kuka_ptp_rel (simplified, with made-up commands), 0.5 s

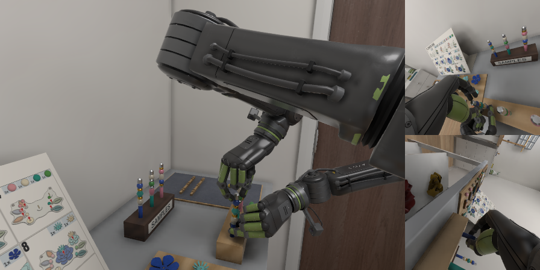R joints 70 -2 -103 67 -15 24 6, 428 278 70, 46 81 -37, -87 50 1, 0, tips 15 37 124, 16 57 125, 7 45 63, -10 43 56, -22 42 51. L joints 109 39 -118 107 89 -107 162, 431 279 156, -1 1 -100, 17 -99 -1, 18, tips 15 -30 124, 24 -64 125, 6 -64 125, -10 -40 66, -21 -39 60. Torso joints 472. Base. Camera -65 479 404, 95 -22 -21, -22 -97 3

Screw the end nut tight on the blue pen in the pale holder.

L: PTP_REL {A1 0.03, A2 0.08, A3 0.13, A4 0.79, A5 0.26, A6 -0.17, A7 0.75}
L: GRIP(1.1)
L: SET_thumb({thumb_x 0.1, thumb_y -3.3, thumb_z 0.1})
L: SET_index({index_x 0.0, index_y 4.7, index_z 0.1})
L: SET_middle({middle_x 0.0, middle_y 4.2, middle_z 0.3})
